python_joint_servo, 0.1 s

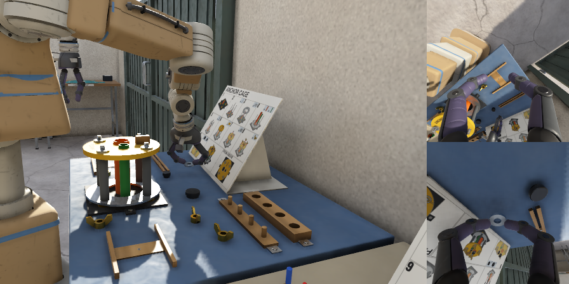R joints 80 5 -105 65 -49 -14 25, 517 -47 35, 34 22 -91, -55 84 0, 22, tips 0 -20 130, 0 18 131. L joints 129 47 -118 130 -74 20 20, 307 301 221, 0 0 -100, 86 50 0, 38, tips 0 28 146, 0 -27 146. Torso joints 548. Base. Camera -174 -821 367, 70 68 -24, 70 -71 3
right.servo_j([1.403, 0.086, -1.833, 1.134, -0.859, -0.238, 0.428])
right.gripper.move(0.022)
right.move_thumb(0.000, -0.020, 0.130)
right.move_index(0.000, 0.018, 0.131)
left.servo_j([2.250, 0.815, -2.064, 2.277, -1.297, 0.343, 0.353])
left.gripper.move(0.038)
left.move_thumb(0.000, 0.028, 0.146)
left.move_index(0.000, -0.027, 0.146)
torso.move(0.548)
base.move(0.000, 0.000, 0.000)

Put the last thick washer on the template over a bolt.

right.servo_j([1.480, 0.119, -1.840, 1.254, -0.904, -0.222, 0.499])
right.gripper.move(0.007)
right.move_thumb(0.000, -0.018, 0.129)
right.move_index(0.000, 0.014, 0.129)
left.servo_j([2.250, 0.815, -2.063, 2.278, -1.297, 0.342, 0.354])
